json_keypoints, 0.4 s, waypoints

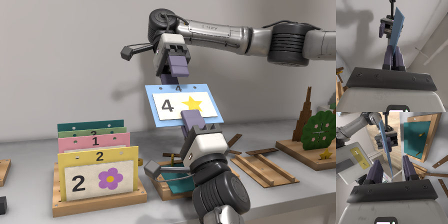R 564 -152 224, -59 49 -64, 53 -36 -76, 50. L 487 -91 166, 66 -48 57, -46 34 82, 4. Base. Camera 212 407 343, 53 -80 -28, -83 -56 4
{"right": {"points": [634.7, -210.4, 301.5, 545.4, -139.0, 251.0, 582.7, -164.1, 197.7]}, "left": {"points": [407.5, -33.0, 96.8, 481.5, -86.7, 175.4, 492.6, -94.8, 155.8]}, "base": [0.0, 0.0, 0.000]}

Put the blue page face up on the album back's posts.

{"right": {"points": [573.6, -208.5, 280.6, 524.0, -136.2, 191.6, 577.1, -170.0, 161.8]}, "left": {"points": [367.9, -24.0, 109.5, 460.4, -91.0, 147.8, 464.2, -93.9, 128.4]}, "base": [-0.1, 0.1, 0.000]}
